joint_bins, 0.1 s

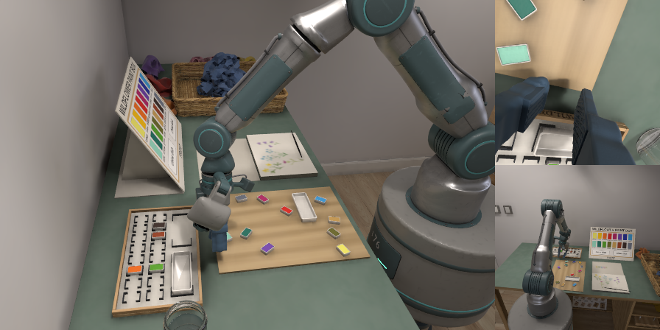R joints 3 38 101 21 43 -21, 588 28 57, 0 25 -97, -3 97 25, 31. Torso joints 161. Base. Camera 651 634 671, -16 -82 -55, -98 17 4

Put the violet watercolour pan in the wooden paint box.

128 120 145 135 112 148 88 128 128 128 128
